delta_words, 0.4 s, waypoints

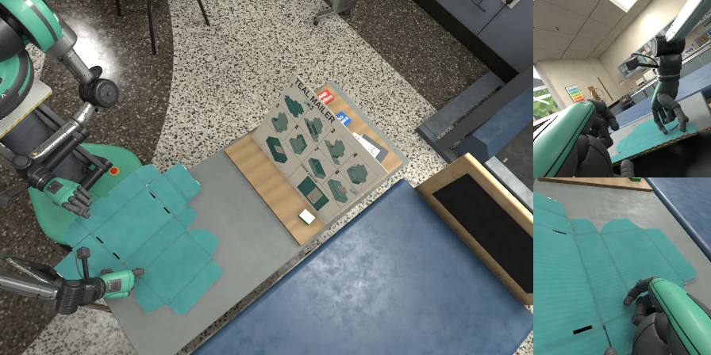R -309 1122 126, -20 92 34, 98 19 6, 43, tips 16 7 118, 15 86 119, 6 44 74, -10 40 67, -22 39 59. L -413 1035 268, 58 71 -40, -63 71 32, 28, tips 17 -17 106, 16 -77 107, 6 -44 74, -10 -40 66, -21 -39 60. Base. Camera 1141, 11 92 37, 99 -12 0

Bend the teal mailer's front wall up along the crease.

R left 1 down 6 tipleft 1 open 4t500499500i499509500m500500500r500500500l500500500 L left 24 down 1 away 20 tipaway 0 close 1t500500500i500500500m500500500l500500500 B500500500
